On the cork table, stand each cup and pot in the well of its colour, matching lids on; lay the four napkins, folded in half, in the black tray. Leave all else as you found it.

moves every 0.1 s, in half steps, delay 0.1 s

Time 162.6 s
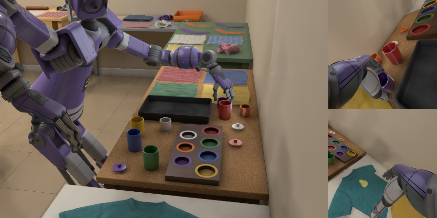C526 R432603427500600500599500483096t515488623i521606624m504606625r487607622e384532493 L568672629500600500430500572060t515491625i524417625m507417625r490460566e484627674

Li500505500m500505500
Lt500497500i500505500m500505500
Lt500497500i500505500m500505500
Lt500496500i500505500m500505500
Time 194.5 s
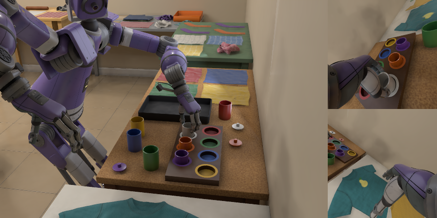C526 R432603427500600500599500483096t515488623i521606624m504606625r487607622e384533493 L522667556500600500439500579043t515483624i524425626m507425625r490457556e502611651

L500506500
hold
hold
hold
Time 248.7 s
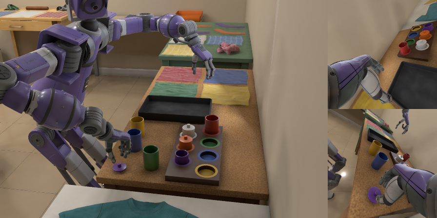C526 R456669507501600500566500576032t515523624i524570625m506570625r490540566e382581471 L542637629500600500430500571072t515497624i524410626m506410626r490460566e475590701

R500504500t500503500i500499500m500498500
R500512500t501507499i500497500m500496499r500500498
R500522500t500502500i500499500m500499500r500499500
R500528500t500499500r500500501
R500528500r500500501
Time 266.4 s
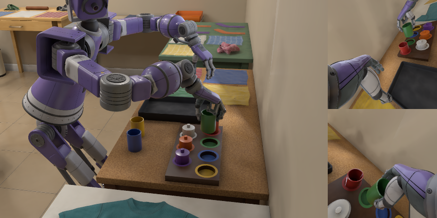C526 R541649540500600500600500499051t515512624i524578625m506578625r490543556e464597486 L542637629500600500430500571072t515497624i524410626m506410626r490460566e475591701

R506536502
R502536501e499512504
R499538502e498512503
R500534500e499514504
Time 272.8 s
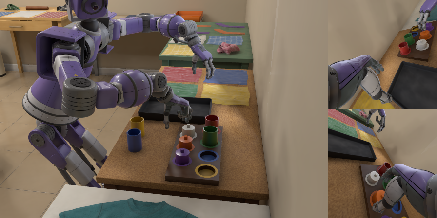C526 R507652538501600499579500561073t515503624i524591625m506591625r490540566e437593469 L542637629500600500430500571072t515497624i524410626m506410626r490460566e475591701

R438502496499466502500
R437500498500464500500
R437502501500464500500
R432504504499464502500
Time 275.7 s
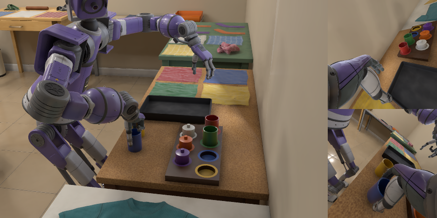C526 R467669541500600500522500598068t515505624i524587625m506588625r490540566e418594466 L542637629500600500430500571072t515497624i524410626m506410626r490460566e475590701

Rt500505500i500495500m500495500
Rt500505500i500495500m500495500
Ri500495500m500495500
Rt500504500i500495500m500495500
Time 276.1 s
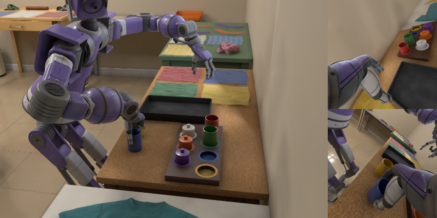C526 R467669541500600500522500598057t515510624i524582625m506583625r490540566e418594466 L542637629500600500430500571072t515497624i524410626m506410626r490460566e475590701

Rt500504500i500495500m500495500
Rt500499500i500499500m501500500
Rt500506500i500498500m500498500r500500499
Rt501512499i499496499m500496499r500500497
Rt501518498i499493499m500493498
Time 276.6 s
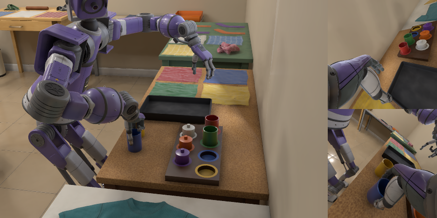C526 R467669541500600500522500598054t515511624i524579626m506580625r490540566e418594466 L542637629500600500430500571072t515497624i524410626m506410626r490460566e475590701

Rt501516498m500493498r500500497
Rt501517498i499491499m500491498r500500497
hold
Rr500500497
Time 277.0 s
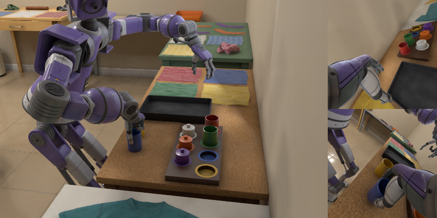C526 R467669541500600500522500598051t515513624i524579625m506580625r490541561e418594466 L542637629500600500430500571072t515497624i524410626m506410626r490460566e475590701

hold
R500498500r500501497
R504490498
R506478495500502500500
R512464491500504500500r500501498
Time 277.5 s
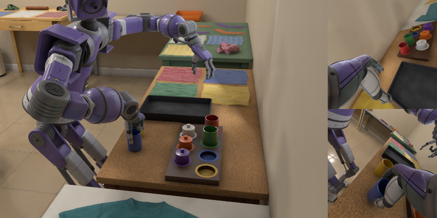C526 R468668541500600500522500598051t515513624i524578625m506579625r490541558e418594465 L542637629500600500430500571072t515497624i524410626m506410626r490460566e475590701

R517456490500506500500
R527458487500514500500
R531466485500522500500
R536470482500528500500
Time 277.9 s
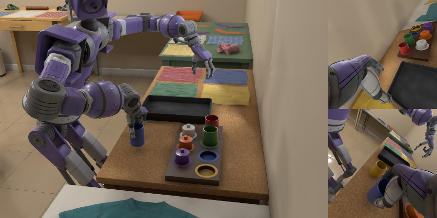C526 R471660539500600500527500596051t515513624i524578625m506579625r490542556e416592465 L542637629500600500430500571072t515497624i524410626m506410626r490460566e475590701

R539474481500530500500
R540474483500530500500
R540474483500530500500
R542472481501530498500
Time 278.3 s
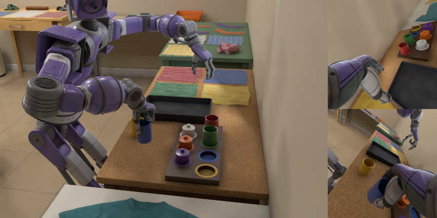C526 R480654535500600500548500588051t515513624i524578625m506579625r490542556e416590465 L542637629500600500430500571072t515497624i524410626m506410626r490460566e475590701

R542474481501530498500
R543474482500532500500
R542478484500530500500
R546482485498530499500
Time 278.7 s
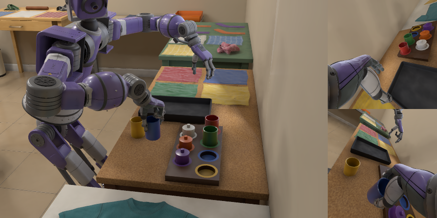C526 R488649531500600500567500575051t515513624i524578625m506579625r490542556e417589465 L542637629500600500430500571072t515497624i524410626m506410626r490460566e475590701

R552488484498530499500
R558494483500530500500
R559498484501530498500e538496506
R559500484500530500500e538500506
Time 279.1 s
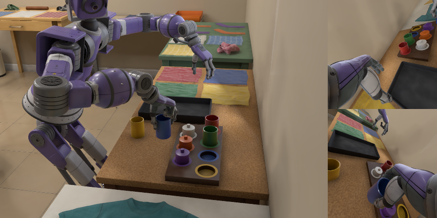C526 R498647528500600500579500561051t515513624i524578625m506579625r490542556e422590466 L542637629500600500430500571072t515497624i524410626m506410626r490460566e475590701

R559496484498530499500e541500508
R559498484500530500500
R561498485501530498500
R561498485500530497500
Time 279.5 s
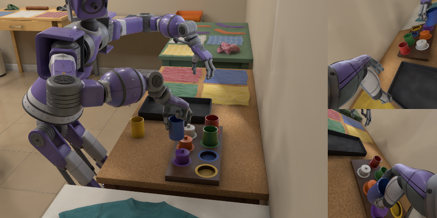C526 R510647525500600500590500543051t515513624i524578625m506579625r490542556e430590467 L542637629500600500430500571072t515497624i524410626m506410626r490460566e475591701

R561500485498530499500
R559500484500530500500
R559498484500530500500
R559498484498530499500
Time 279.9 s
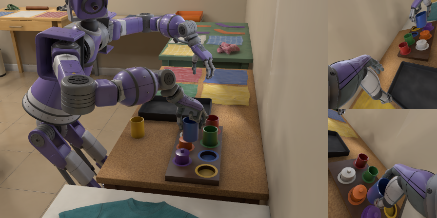C526 R523647521500600500598500522051t515513624i524578625m506579625r490542556e439591470 L542637629500600500430500571072t515497624i524410626m506410626r490460566e475590701

R556500485500530497500
R548506489500526497500t500517497i500492499r500501500
R534512491500522500500
R525518494500514500500e523500512
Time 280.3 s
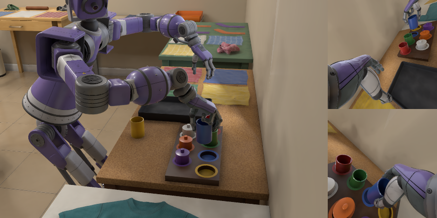C526 R534647518500600500600500501051t515513624i524578625m506579625r490543556e448593474 L542637629500600500430500571072t515497624i524410626m506410626r490460566e475590701

R516526495e516502509
R510534497
R504538498
R500538500
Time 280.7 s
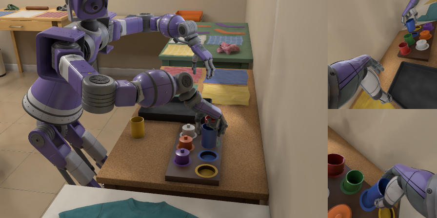C526 R538653517500600500600500495051t515513624i524578625m506579625r490543556e451594476 L542637629500600500430500571072t515497624i524410626m506410626r490460566e475590701

R499536502
R500532500
R500526500
R500514500
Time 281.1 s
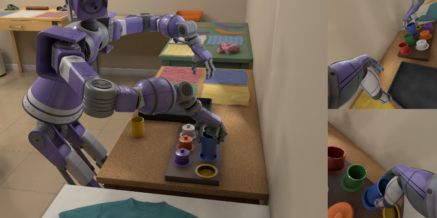C526 R538661517500600500600500495051t515513624i524578625m506579625r490543556e452598477 L542637629500600500430500571072t515497624i524410626m506410626r490460566e475591701

hold
hold
hold
R496500499
R494500498t502516498
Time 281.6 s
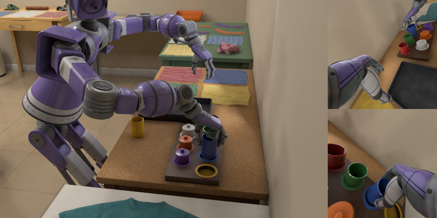C526 R538662517500600500600500495051t515513624i524578625m506579625r490543556e452598477 L542637629500600500430500571072t515497624i524410626m506410626r490460566e475590701

R496502499
R499504502
R499506502
R500506500
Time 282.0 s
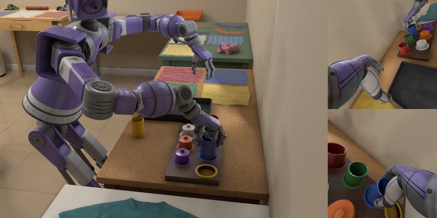C526 R537663517500600500600500495051t516513624i524578625m506579625r490543556e451599477 L542637629500600500430500571072t515497624i524410626m506410626r490460566e475590701

R500506500
R500506500
hold
hold
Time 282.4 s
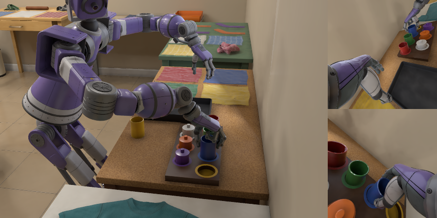C526 R537664517500600500600500495051t516513624i524578625m506579625r490543556e451599477 L542637629500600500430500571072t515497624i524410626m506410626r490460566e475591701

hold
R500502500
R500506500
R500508500
R500508500
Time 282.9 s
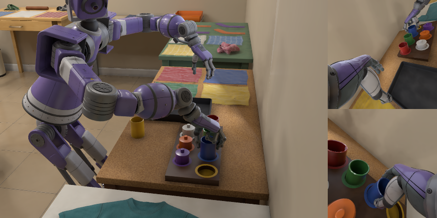C526 R537665517500600500600500495051t516513624i524578625m506579625r490543556e451600477 L542637629500600500430500571072t515497624i524410626m506410626r490460566e475590701

R500508500
R500508500
hold
hold
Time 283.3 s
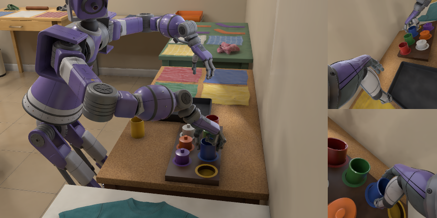C526 R537667517500600500600500495051t516513624i524578625m506579625r490543556e451601477 L542637629500600500430500571072t515497624i524410626m506410626r490460566e475591701

hold
R500500500t500508500i499496500m500496500
Rt500499500i500499500m500499500
Ri500501500m500501500
Rt500499500i500502500m500502500
Rt500499500i500503500m500503500
Rt500498500i500503500m500503500
Rt500493500i500508500m500508500r500498504
Rt500492500i500509500r500499505
